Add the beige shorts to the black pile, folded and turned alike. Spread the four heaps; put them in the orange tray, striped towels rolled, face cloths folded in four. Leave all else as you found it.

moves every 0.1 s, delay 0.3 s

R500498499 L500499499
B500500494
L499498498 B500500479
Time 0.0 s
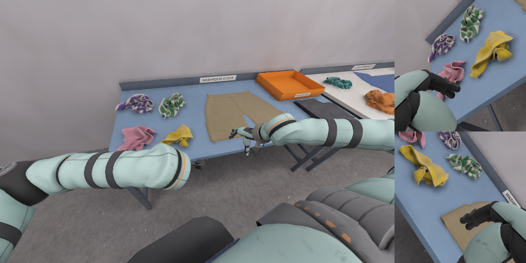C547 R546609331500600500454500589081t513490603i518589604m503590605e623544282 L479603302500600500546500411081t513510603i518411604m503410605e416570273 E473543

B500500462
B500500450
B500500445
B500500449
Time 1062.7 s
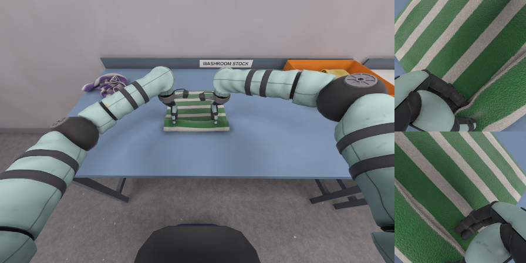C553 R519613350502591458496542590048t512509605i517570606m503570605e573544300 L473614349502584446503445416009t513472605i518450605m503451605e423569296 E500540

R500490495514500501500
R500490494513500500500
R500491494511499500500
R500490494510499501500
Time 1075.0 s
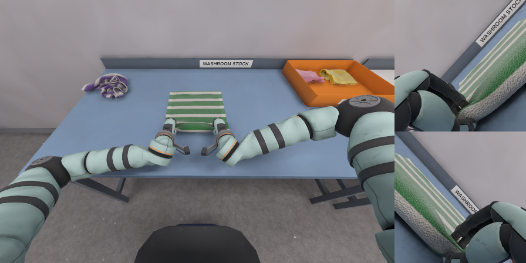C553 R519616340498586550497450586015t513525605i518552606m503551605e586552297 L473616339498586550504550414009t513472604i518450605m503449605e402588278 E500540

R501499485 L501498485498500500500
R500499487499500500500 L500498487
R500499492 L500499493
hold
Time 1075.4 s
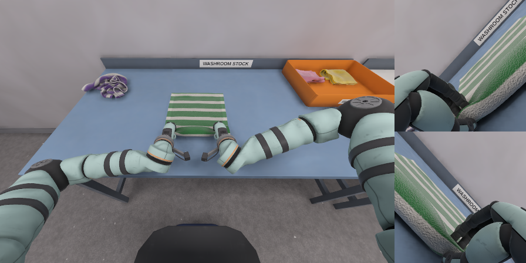C553 R520616333498588548497452588015t513525605i518552606m503551605e587553296 L474616333498587548503548413009t513472604i518450605m503449605e401590277 E500540

L500499499
hold
R500498500498500499500 L500498500498500500500i500501500
R500496502494500499500 L500496501494500500500
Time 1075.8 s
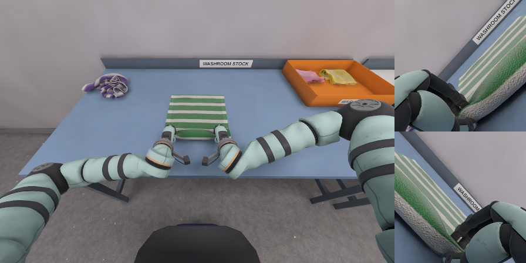C553 R520616330498588547497453588015t513525605i518552606m503551605e588555296 L474616330498588547504547412009t513472604i518450605m503449605e401592276 E500540

R500495504491500500500 L500495502491500500500e501491507
R500494504490500500500 L500494503490500500500
R500493504489500499500 L500493504490500499500
R500494504489500499500 L500494504489500499500
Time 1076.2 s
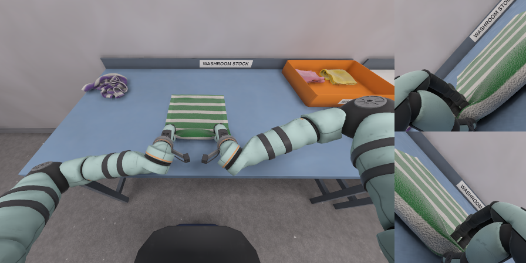C553 R520615331498591542496458591015t513525605i518552606m503551605e588553296 L474615330498591542504542409009t513472604i518450606m503449605e402591276 E500540

R500494504490500500500 L500494504489500500500
R500494505490500500500 L500493504490500500500
R500494505489500500500 L500494505490500500500
R500494505489500500500 L500494506489500499500
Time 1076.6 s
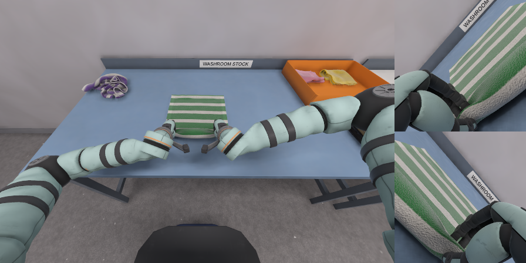C553 R520614333499596527496473596014t513525605i518551606m503551605e588546296 L474614332499596526504526404009t512472604i518450606m503450605e402588279 E500540

R500494506490500499500 L500494506489500499500
R500494506490500499500 L500494505490500500500
R500495506489500500500 L500495506490500500500
R500495508487500500500 L500496509488500500500
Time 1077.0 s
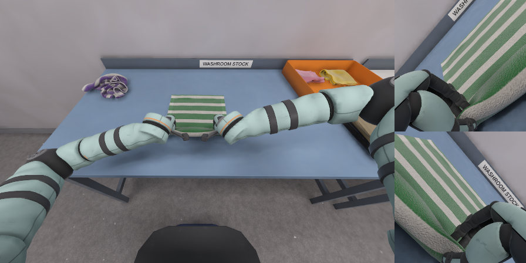C553 R519612335500599511496489599014t513525605i518551606m503551605e589541295 L473612334500599510504510401009t512472604i518450606m503450605e404584282 E500540

R500496510486500499500 L499497510486500499500
R499497511486500499500 L499497511485500499500
R499497511486500500500 L499497511486500500500
R500499511487500500500 L500498510487500499500
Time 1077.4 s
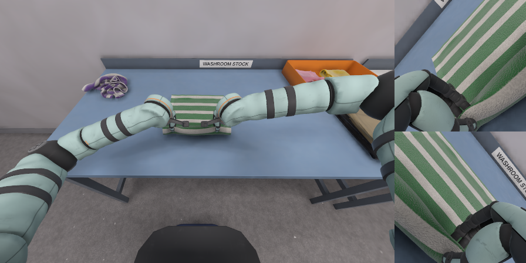C553 R519610338500600492496508600014t513525605i518551606m503551605e587538295 L473611337500600492504492400009t512472604i518451606m503450605e407580286 E500540

R500500511488500499500 L500499510488500499500
R500501511488500499500 L500501511488500500500
R500501510489500500500 L500501510489500500500
R500502508491501500500 L499501509491500500500
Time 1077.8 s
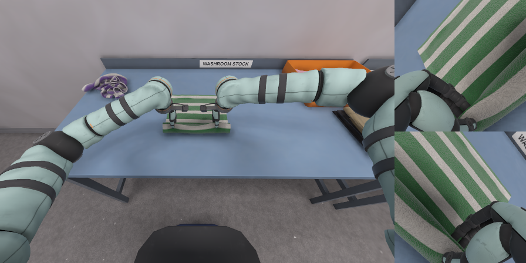C553 R519610342501596471496529596014t513525605i518551606m503551605e583538297 L473610341501596470504470405009t512472604i518451605m503450605e411575290 E500540

R499502507492501500500 L499502508492500500500
R500502507492500499500 L500502507493500499500
R500503507493500499500 L500503507494500499500
R500503508495500500500 L500503507495500500500
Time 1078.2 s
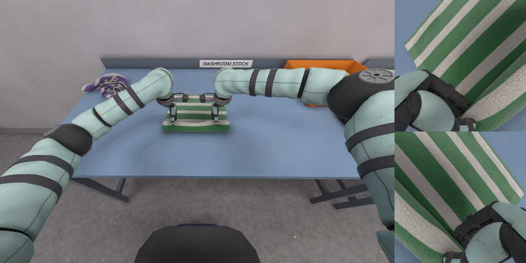C553 R519611347502589455497545589014t513525605i518551606m503551605e576541299 L473612346501589455503455411009t512472604i518451605m503450605e418572294 E500540

R500503507497500500500 L499503506496500500500
R500502502499500500500
L500499500
R500498498500500500500
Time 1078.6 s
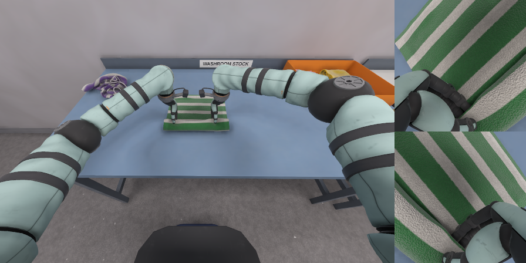C553 R519613350502584446497554584014t512525605i518551606m503551605e570545301 L473613349502584446503446416009t512472604i518451605m503450605e424571296 E500540

R500498499
hold
hold
R502498499500501500500 L502498500
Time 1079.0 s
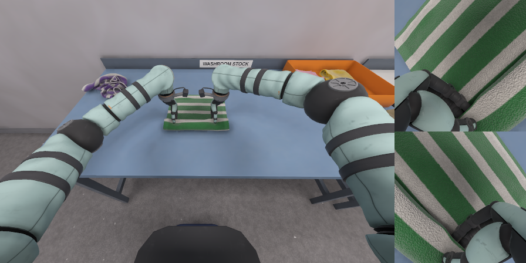C553 R519614351502584445497555584014t512525605i518551606m503551605e568546301 L473614350502584445503445416009t512472604i518451605m503450605e425571296 E500540

R504498499500502500500 L504498501500502501500
R505499499501502500500 L505499502
R506499499501502500500 L505499502500502500500
R505499499500502500500 L504499502500503500500
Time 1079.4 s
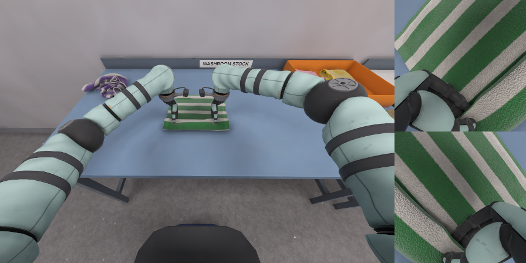C553 R519614351501584445498555584014t512525605i518551606m503551605e569546301 L474614350502584445502445416009t512472604i518451605m503450605e426571296 E500540

R504499498500502500500 L504498502
R505498498500502500500 L504498502501502500500
R505498499500502500500 L505498502501502499500
hold
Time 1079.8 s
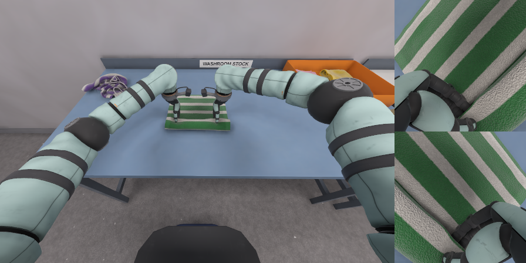C553 R521614351500584446500554584014t512525605i518551606m503551605e570546301 L475614352499583445500445417009t512472604i518451605m503450605e429570297 E500540

hold
hold
hold
hold
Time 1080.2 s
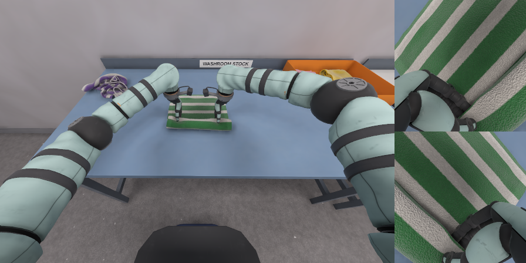C553 R523614351498584446502554584014t512525605i518551606m503551605e572546300 L477614353499584446497446416009t512472604i518451605m503450605e431570298 E500540

hold
L499498498
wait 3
R500498499502501500500t501500500i500501500m500501500 L500497498502500500500t500502500i500498500m500498500
R500497499504500500500t500493500i500509500m500509501 L500497499504500500500t500510501i500490501m500490501
R500497499506500500500t500484500i500518500m500517501 L500497499505500500500t500518500i500481500m500483500
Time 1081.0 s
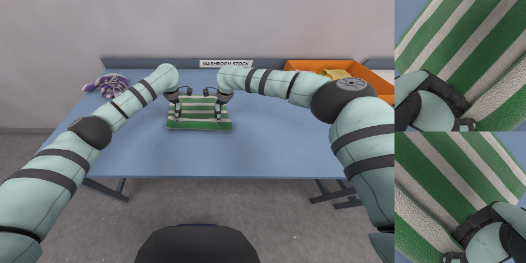C553 R523614351498584446502554584014t512525605i518551606m503551605e572546300 L477614353499584446498446416009t512472604i518451605m503450605e431570298 E500540

R500497499507500500500t500483500i500519500m500519500 L500496498507500500500t500520500i500480500m500483500
R501495499508500500500 L500495499509500500500m500486499
R500494499510500499500 L500495500510500500500
R500494499512500499500e507489497 L500494499512500499500
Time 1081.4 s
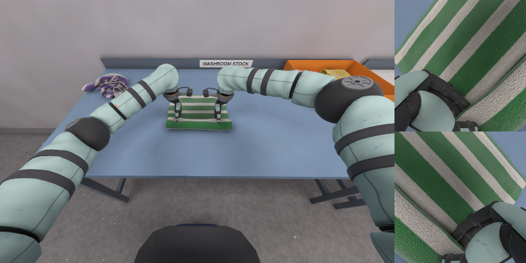C553 R522614351498587450503550587027t513520605i518559606m503558606e574545300 L477614353499587450498450413025t512479605i518442606m503442606e429571297 E500540

R500493499513500500500e508489497 L500493497513500499500m500499500
R500491497514500500500e510492496 L499491497514500500500
R500490496515500499500 L500490496515500500500
R500490494514500499500 L500489495513500499500
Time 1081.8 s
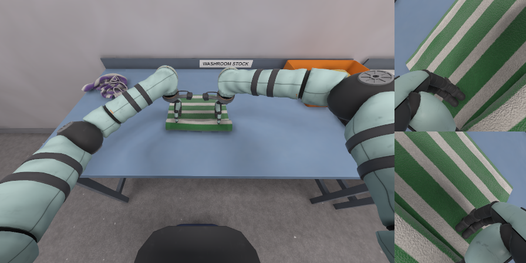C553 R523612352499593464503536593052t513507605i518572606m503572605e577540299 L477612354499593464497464407052t512493605i518429606m503428605e423573295 E500540

R500491493511500500500 L499491494511500499500
R499490494510500500500 L500491494510500500500
R500491494510500500500 L500491493510500500500
R500493490511500499500 L500492490512500500500
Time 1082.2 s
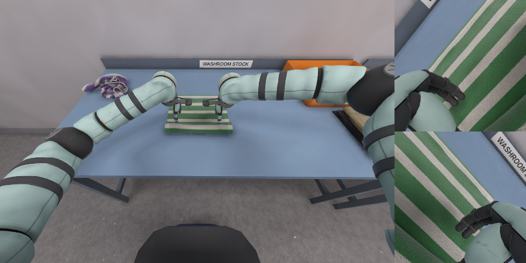C553 R523609352500599486503514599053t513507605i518572606m503572605e582536297 L477609353500599485497485401053t512494604i518428606m503428605e416575293 E500540

R500494486513500499500 L499494487513500500500
R500495485515500499500 L499495485514500499500
R500496486515500499500 L500496485514500499500
R499498488514500500500 L500499488514500500500
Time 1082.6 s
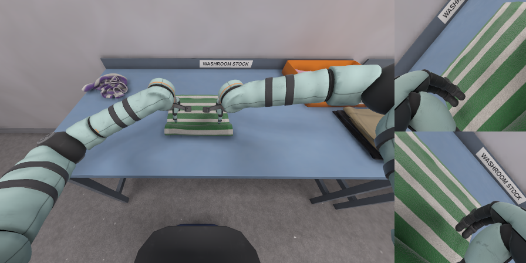C553 R523606349500600502503498600053t513507605i518572606m503572605e585534295 L477606351500600503497503400053t512494604i518428606m503428605e412577290 E500540

R499501491513500500500 L500501491514500500500
R500503492513500499500e497510503 L500502492513500500500
R500504492513500499500 L500503492513500500500
R500504493512500500500 L500505493512500499500
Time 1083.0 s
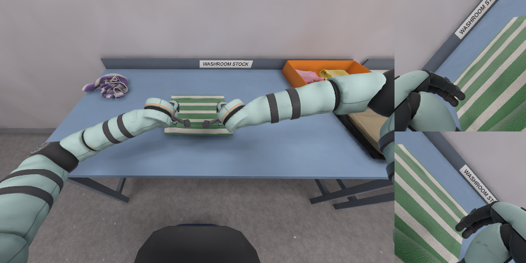C553 R523604344501597525503475597053t513507605i518572606m503572605e588536295 L476604346501597525497525403053t512494604i518428606m503428605e407582286 E500540

R500506494510500500500 L500506494510500499500
R500507495509500499500 L500507495509500500500
R500507495508500500500 L500507495508500500500
R499504496505500500500 L500503496505500500500
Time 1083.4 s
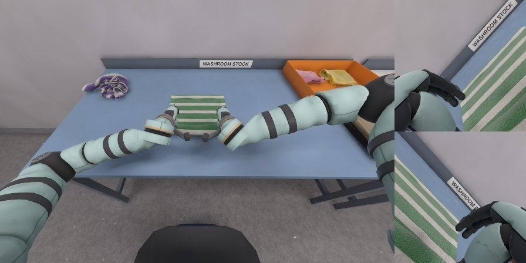C553 R522606342501590543503457590053t513507605i518572606m503572605e587541296 L476606344502590543498543410053t512494604i518428606m503428605e404587281 E500540

R500500498 L500500498
hold
hold
hold
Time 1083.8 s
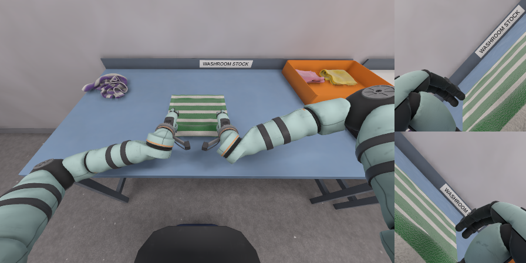C553 R522609341501585552502448585053t513507605i518572606m503572605e586547297 L476609342502585552498552415053t512494604i518428606m503428605e403590278 E500540

hold
hold
L501498500
hold
L500499499
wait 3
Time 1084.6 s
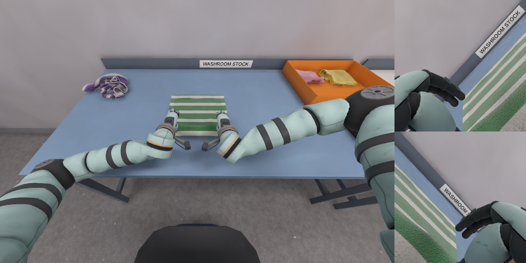C553 R522609341502585553502447585053t513507605i518572606m503572605e586547297 L476609343502585553498553415053t512494604i518428606m503428605e403590278 E500540

R500497497 L501497496499500500500
R501496495499499500500 L501495493498499500500
R501495494498499500500 L501494492498499500500e501499502
R501495494498500500500 L501495491
R500497491 L500497490
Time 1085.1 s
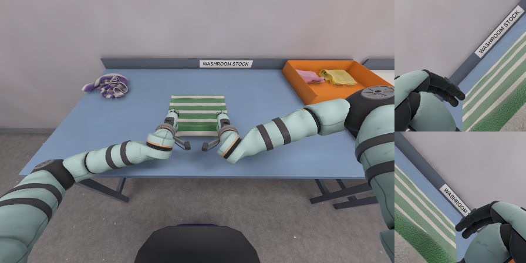C553 R522608340502585552502448585053t513507605i518572606m503572605e586547296 L477609342502585552498552415053t512494604i518428606m503428605e403591278 E500540

R499498489501500500500 L500499489501499500500
R499500488502499500500e503511499 L500500488502500500500
R500501488502499500500e504515498 L500500488502500500500
R500502491e503515498 L500502491
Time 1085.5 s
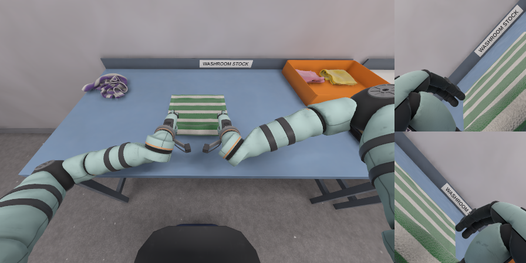C553 R523607337501586551502449586053t513507605i518572606m503572605e588546296 L477607338501586551499551414053t512494604i518428606m503428605e403591277 E500540

R500504495e502513498 L500505495
R500506497e502513498 L500506497
R500506497e502513498 L500505497
R500506499e501512498 L500506499
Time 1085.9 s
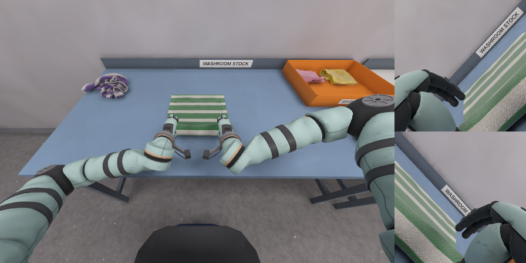C553 R522608333501585552501448585053t513507605i518572606m503572605e589551295 L477609334501585553499553415053t512494604i518428606m503428605e403594275 E500540

R500506500e501511498 L500507500
R500507500e499508499 L500507501
R500506501e498505500 L500506501
R500503500e498503500
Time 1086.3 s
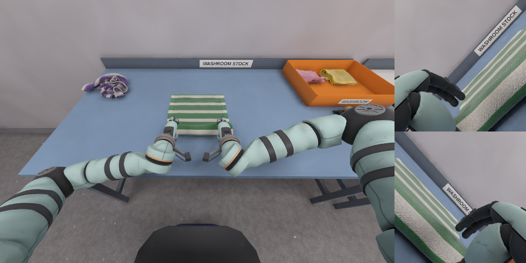C553 R523612333501585552501448585053t513507605i518572606m503572605e590557294 L477612333501585553499553415053t512494604i518428606m503428605e403595274 E500540

Re499501500
Rt500499500
L500499499
Rt500502500i500498500m500497500 Lt500497500i500502500m500503500
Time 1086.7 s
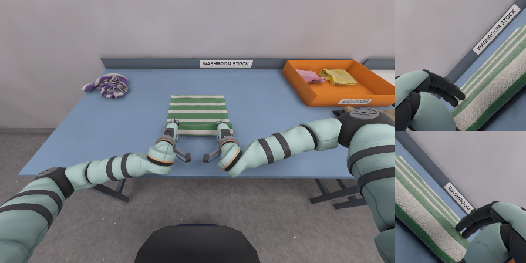C553 R522614333501585553501447585052t513508605i518572606m503572605e590560294 L477614334501585553499553415053t512493604i518428606m503428605e403595274 E500540

R500500500t500508500i500492500m500492500 L500500500t500492500i500507500m500508500
R500500501t500511500i500489500m500488500 L500500501t500488500i500511500m500512500
Rt500511500i500489500m500488500 L501499501t500488500i500511500m500512500
R500499501t500511500i500489500m500489500 L501499501t500489500i500512500m500511500
Rt501513497i500490498m500495499 Lt500497500i500507500m500505500
R501499500501501500500t503527490i499480494m501490497 L500499500t500497500i500505500m500504500
